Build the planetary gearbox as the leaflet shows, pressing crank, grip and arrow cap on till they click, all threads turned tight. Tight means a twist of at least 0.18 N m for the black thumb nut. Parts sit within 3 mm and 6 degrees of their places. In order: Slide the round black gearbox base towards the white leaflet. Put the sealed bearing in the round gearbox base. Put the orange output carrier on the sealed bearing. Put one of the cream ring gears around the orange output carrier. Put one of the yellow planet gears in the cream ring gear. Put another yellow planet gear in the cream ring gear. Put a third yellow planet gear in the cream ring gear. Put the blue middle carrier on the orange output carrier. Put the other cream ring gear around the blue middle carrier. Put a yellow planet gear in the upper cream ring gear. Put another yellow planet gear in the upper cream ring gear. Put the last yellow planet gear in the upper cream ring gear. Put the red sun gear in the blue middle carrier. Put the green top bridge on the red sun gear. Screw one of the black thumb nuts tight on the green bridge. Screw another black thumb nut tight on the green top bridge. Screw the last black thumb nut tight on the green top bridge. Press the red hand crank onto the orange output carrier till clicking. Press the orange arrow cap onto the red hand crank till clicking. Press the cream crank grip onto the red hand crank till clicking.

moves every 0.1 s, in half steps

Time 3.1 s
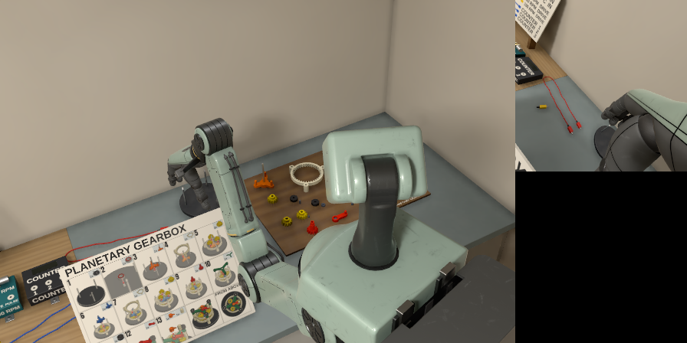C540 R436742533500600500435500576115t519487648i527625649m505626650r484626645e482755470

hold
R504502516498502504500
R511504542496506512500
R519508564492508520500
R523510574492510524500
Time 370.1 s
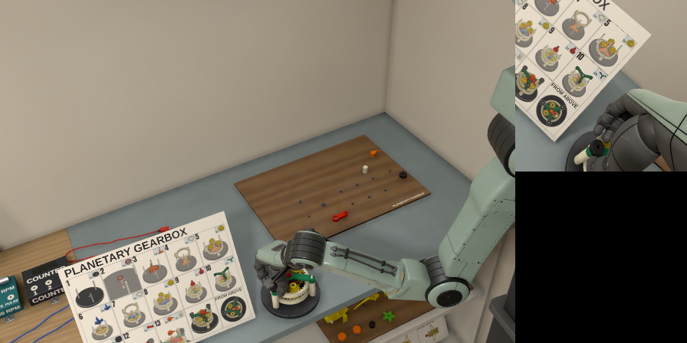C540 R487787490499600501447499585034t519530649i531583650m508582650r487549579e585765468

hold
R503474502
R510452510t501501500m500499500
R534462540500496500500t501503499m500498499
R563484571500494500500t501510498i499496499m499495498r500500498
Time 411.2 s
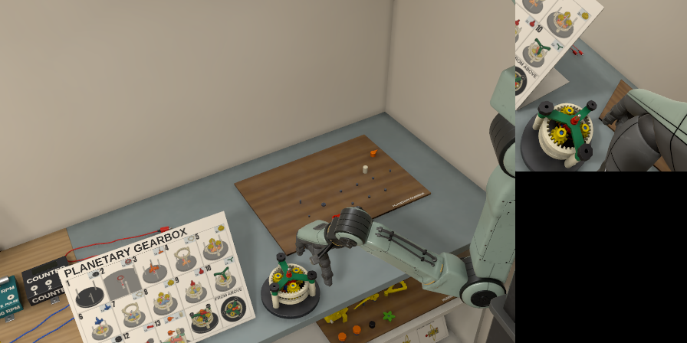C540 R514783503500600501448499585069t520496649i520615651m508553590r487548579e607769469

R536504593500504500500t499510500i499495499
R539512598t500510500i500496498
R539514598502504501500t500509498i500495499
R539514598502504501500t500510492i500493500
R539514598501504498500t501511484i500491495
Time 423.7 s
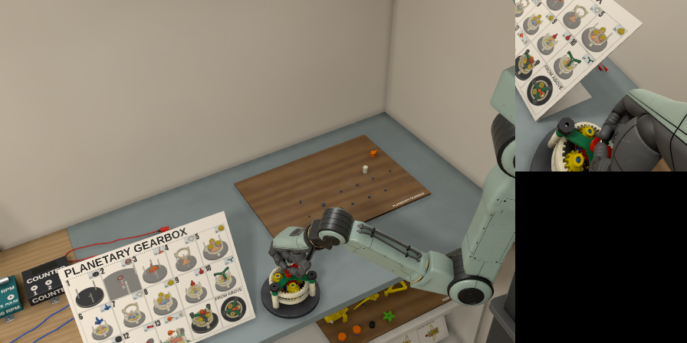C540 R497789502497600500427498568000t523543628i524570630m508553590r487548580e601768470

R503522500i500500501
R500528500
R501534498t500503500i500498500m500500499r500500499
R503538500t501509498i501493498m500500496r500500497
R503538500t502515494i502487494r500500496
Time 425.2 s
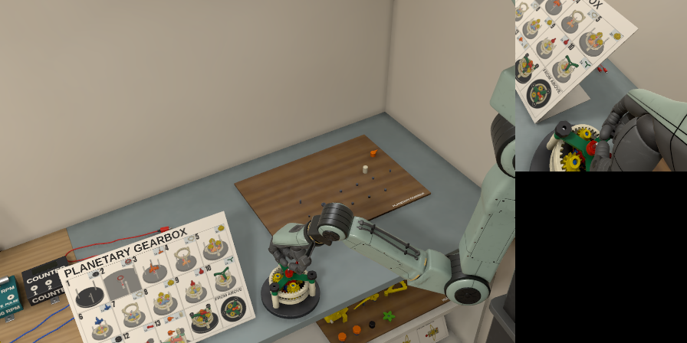C540 R498785502497600499427499569000t522545625i525568627m508553585r487549575e599768471

R500480500t500496502i499504502m500500502r500500503
R499494502t500496503i499504503m500500503r500500504
Rt500496503i499504503
Rm500500502r500500502
Rm500500502
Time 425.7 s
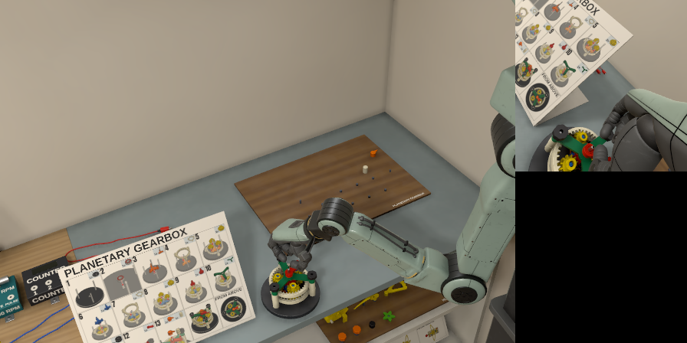C540 R498782502498600499427499568005t522539628i524573630m508553588r487548579e598768471

Rt500496505i498506507
Rt500482516i496521517
Rt500466520i496539518
Rt501459513i498538509
Rt499469503i500527500
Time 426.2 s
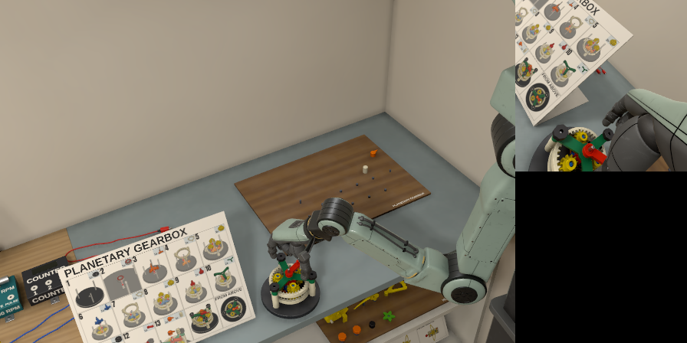C540 R498782502498600499427499568067t523499650i519617650m508553589r487548579e598768471

Rt498484499
Rt497492498
hold
hold
R516490528t500506501i500498500
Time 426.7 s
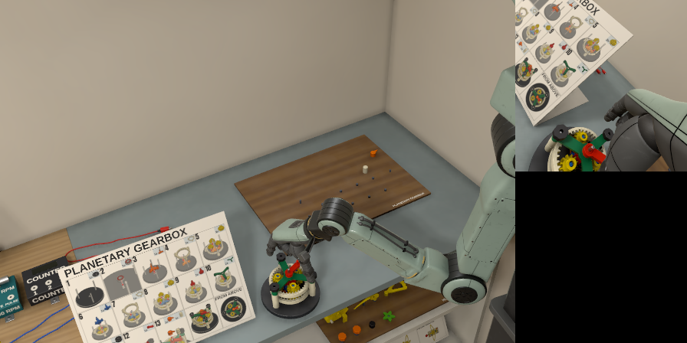C540 R498782503498600499427499568083t519487647i519625648m508553589r487548579e598768471

R532482559t500510501i500495501
R548488584500502500500t500511501i500493501
R557496599500504500500t500510500i500491501
R560500607503504500500t500510500i500490501
R562500608503504500500t500511500i500490500
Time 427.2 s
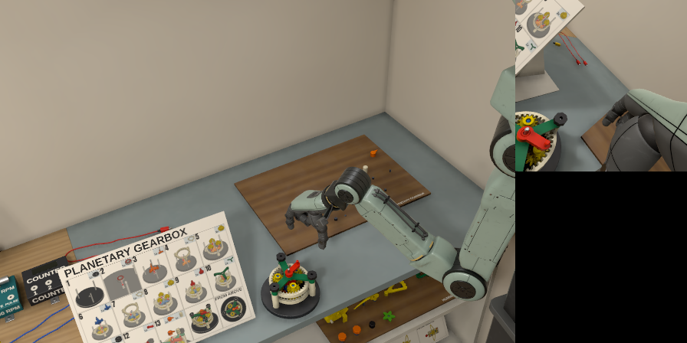C540 R512780528497600499429498570058t520505649i520611650m508553589r487548579e601768474

R560500607503504500500t500511500i500490500
R560500607503504500500t500511500i500490500
R560500607503504500500t500511500i500490500
R559500609503504500500t500510500i500489500
R559500609503504500500t500509500i500489500
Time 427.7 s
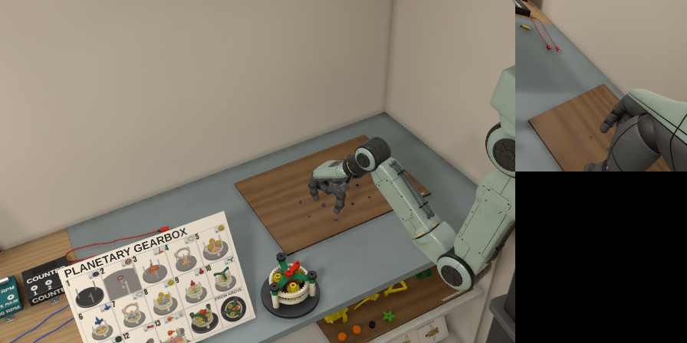C540 R529780559497600500431498572033t520522649i520594650m508553589r487548579e601768481

R560500607t500509500i500489500
R559500606503504500500t500509500i500490500
R560500607t500504500i500497500
R560500607503504500500t501506498i501491498m500500499r500500499
R560500607503504500500t500499500i500498500m499500500r500500501
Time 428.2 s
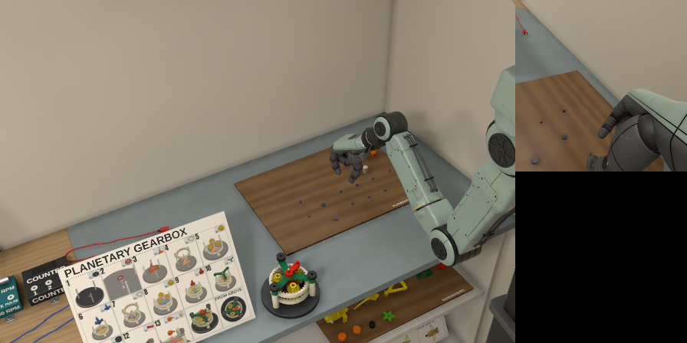C540 R545780589496600501433497574015t520532648i520581649m508553589r487549579e600764497

R559500606503504500500t500501500i500497500r500500501
R560500607503504500500t500502500i500498500r500500501
R560500607503504500500t501517496i502484496m500500498r500500497
R559500606503504500500t500501500i500499500m500500501r500500499
R557500607t500505499i500495499m501500500r500500499
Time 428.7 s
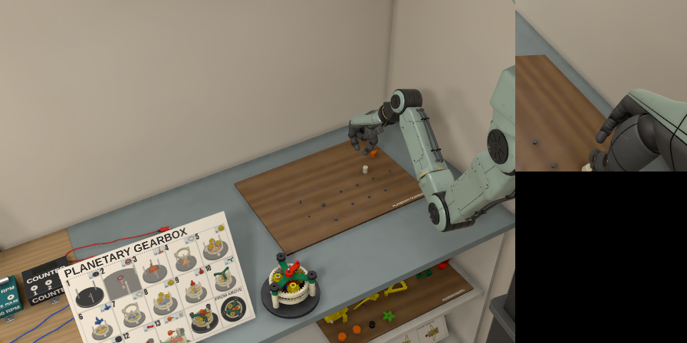C540 R562780619496600502435496576006t520539647i521574649m508552589r487548578e602756517

R557500607503504500500t499492502i499507502m500500501r500500502
R557508602r500500501
R552522592504504498500
R536546567
R518568538503502500500
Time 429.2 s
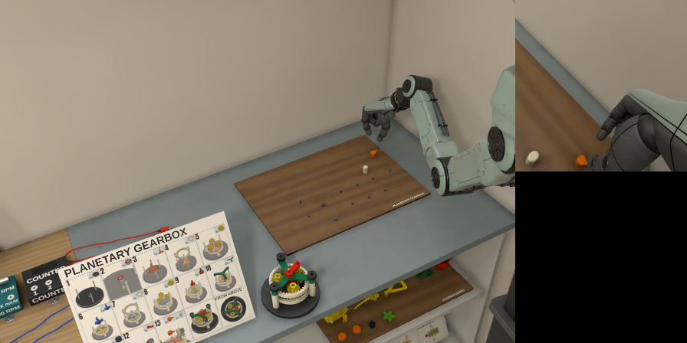C540 R575788643497600503437496578014t519533648i521579650m508553589r487548580e607744535

R507574516
R499566502
R494540498
R495516496
hold
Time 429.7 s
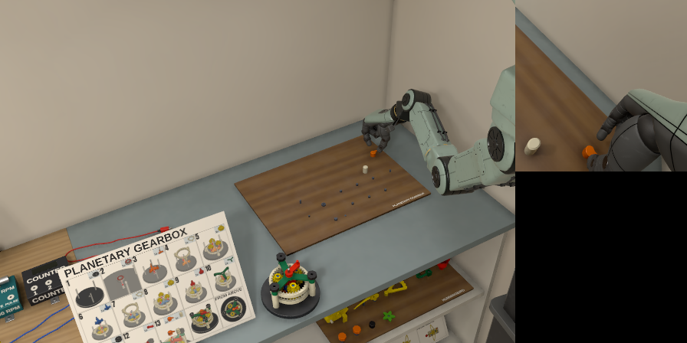C540 R576799644497600504437495578014t519533648i521579650m508553589r487548580e607744536

hold
R496512502500498500500
R496526505500496500500
R498532503
R500528500
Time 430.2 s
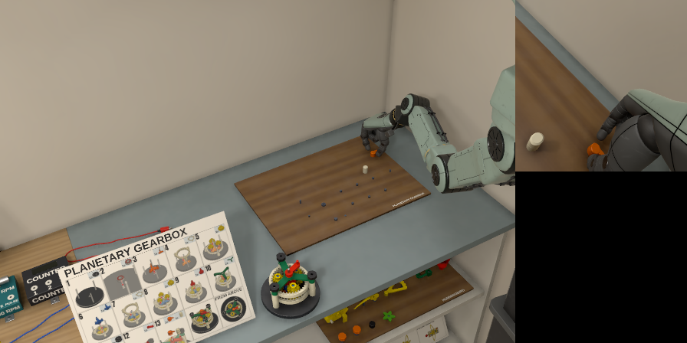C540 R575805644497600503436495577014t519533648i521579650m508553589r487548580e607743537

R498514499
hold
R500500500
Rt501502500i500499500
Rt500505500i500496500
hold
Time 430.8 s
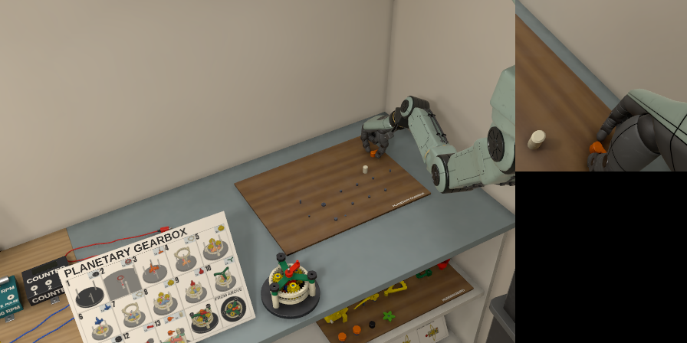C540 R575805644497600504436495577010t519536648i521576650m508552589r487548580e607743537

Rt500504500i500496500
Rt500503500i500496500
Rt500503500i500496500
Rt500499500i500501500
Rt500503499i500497499m500500499r500500499
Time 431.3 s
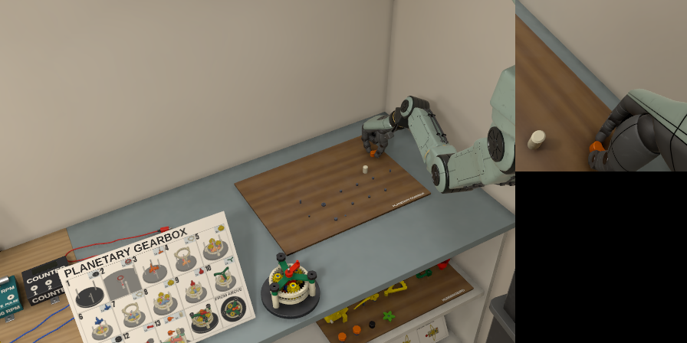C540 R575805644497600504436495577006t519538649i521574650m508552589r487548580e607743537

Rt501506498i501494498m500500496r500500496
hold
Rm500500496r500500496
Rt500505499m500500496r500500497
Rm500500496r500500497
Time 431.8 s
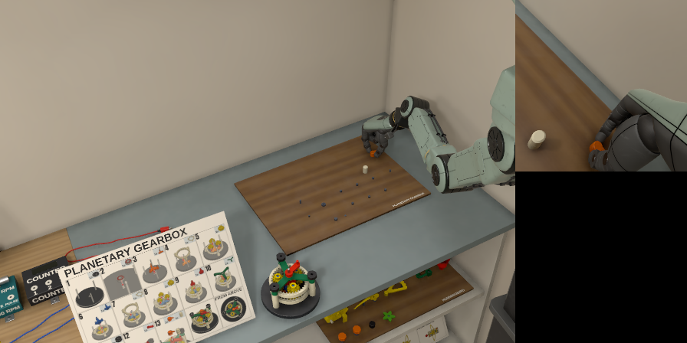C540 R575805644497600504436495577004t520539648i521572650m508553583r487549574e607743537

R500494500m500500496r500501497
R500468500
R500434497m500500497r500501498
R493404489
R487394474m500501498r500501498
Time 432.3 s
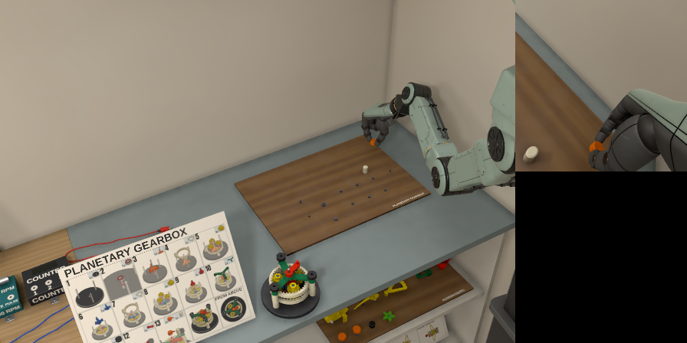C540 R574789643497600505436494577004t520539648i521572650m508553578r487550570e607744535

R471420446498498499500
R457456422498496499500
R445480405
R441490394499496502500
R438498389497494500500
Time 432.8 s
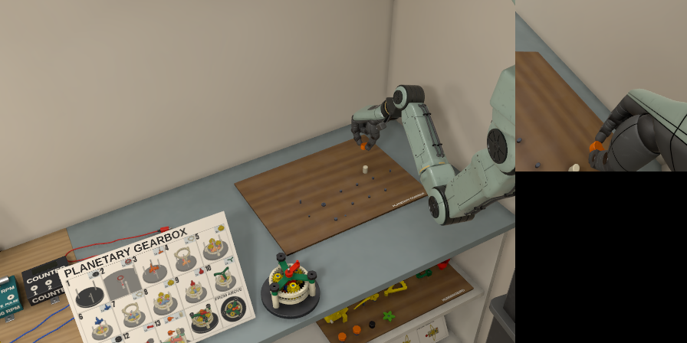C540 R561779619496600505434494575005t519539648i521572650m508554578r487551569e603754520

R436500388498494499500
R438498389
R439498387497496500500
R438498386497494500500
R439500387
